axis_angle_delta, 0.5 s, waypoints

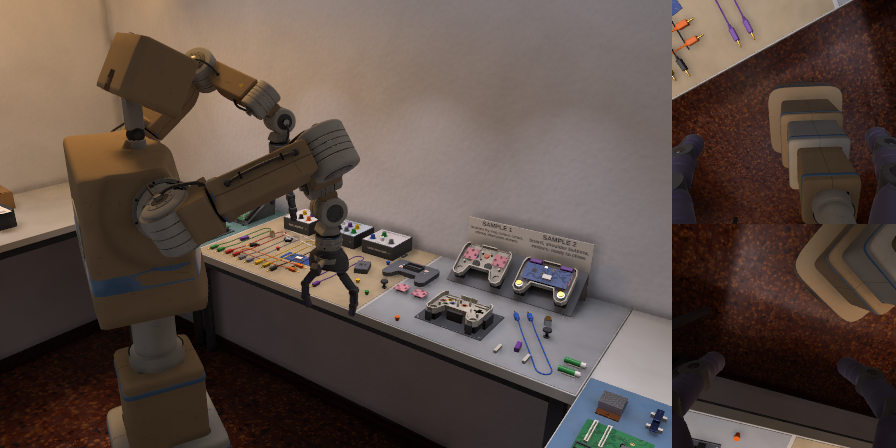R 371 -177 153, 0 0 -100, -64 77 0, 92, tips 0 -57 146, 0 52 147. L 387 133 295, 0 0 -100, 0 -100 0, 126, tips 0 75 146, 0 -74 147. Base. Camera -150 -1237 793, 43 84 -35, 89 -46 0

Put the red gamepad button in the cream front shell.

right position: 4.0 6.6 -7.2; rotation: 0.00 -0.01 1.00 42.5; gripper: 5.7; thumb: 0.0 1.5 0.0; index: 0.0 -2.2 0.0
left position: 0.0 0.0 0.0
base: 0.0 0.0 0.0
